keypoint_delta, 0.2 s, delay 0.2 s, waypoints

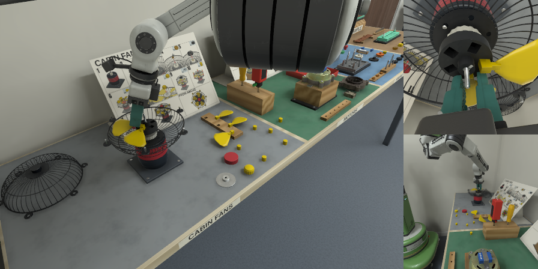R -206 368 590, -34 94 -2, 6 0 -100, 17. Base. Camera 531, -4 59 81, 100 7 0

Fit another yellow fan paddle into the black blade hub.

R510460504505500518495500506 B500500500
